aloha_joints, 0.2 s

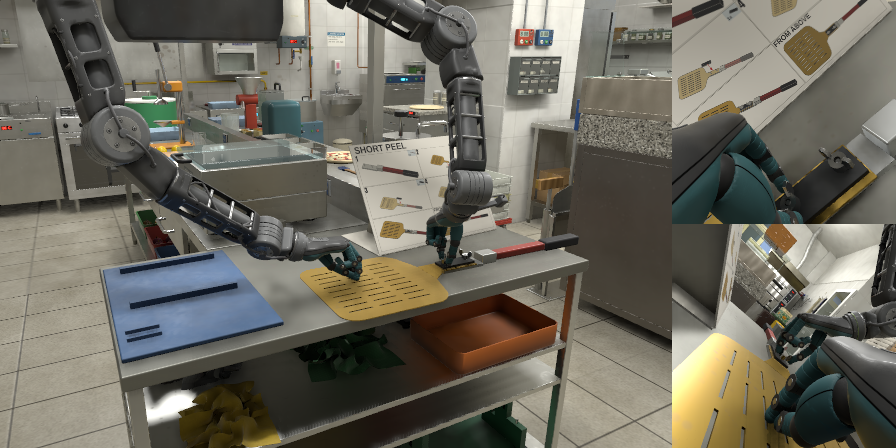R joints 12 -3 -96 51 61 20 -46, 184 246 13, 25 48 -84, 18 83 52, 0, tips 15 50 122, 25 52 126, 6 54 127, -10 42 59. L joints 49 57 -111 76 -95 68 11, 251 471 33, -1 0 -100, 97 -25 -1, 10, tips 14 -29 124, 15 -64 125, 6 -44 74, -10 -40 66. Torso joints 668. Base. Camera 1094 -365 484, -81 51 -30, 53 85 -1
[0.856, 0.990, -1.943, 1.322, -1.654, 1.195, 0.186, 0.10, 0.014, -0.029, 0.124, 0.015, -0.064, 0.125, 0.006, -0.044, 0.074, -0.010, -0.040, 0.066, 0.217, -0.045, -1.673, 0.898, 1.073, 0.356, -0.796, 0.00, 0.015, 0.050, 0.122, 0.025, 0.052, 0.126, 0.006, 0.054, 0.127, -0.010, 0.042, 0.059, 0.668, 0.000, 0.000, 0.000]

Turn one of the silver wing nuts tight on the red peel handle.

[0.908, 0.985, -2.065, 1.479, -2.017, 1.203, 0.070, 0.06, 0.015, -0.033, 0.123, 0.016, -0.061, 0.124, 0.006, -0.044, 0.073, -0.010, -0.040, 0.065, 0.218, -0.054, -1.682, 0.873, 1.071, 0.359, -0.786, 0.00, 0.016, 0.049, 0.122, 0.023, 0.046, 0.124, 0.006, 0.048, 0.124, -0.010, 0.042, 0.059, 0.668, 0.000, 0.000, 0.000]
